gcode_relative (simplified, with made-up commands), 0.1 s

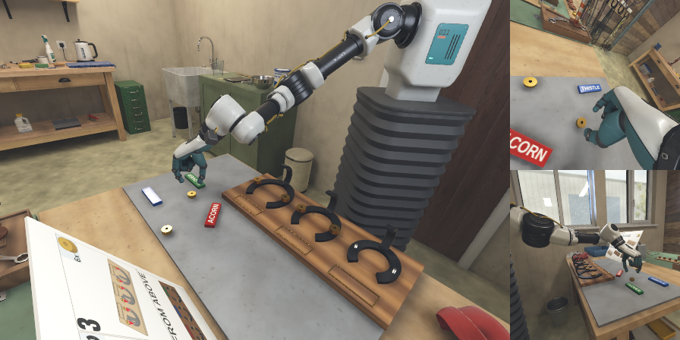R 353 -731 70, 0 0 -100, 1 -100 0, 23, tips 15 21 124, 15 73 126, 6 44 74, -10 40 66, -21 39 59. Base. Camera 928 -525 447, -87 -4 -50, -7 100 5

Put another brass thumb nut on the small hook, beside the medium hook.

G91 G1 X0.9 Y0.0 Z-7.0 A-0.4 B-0.1 C0.5 S22.0
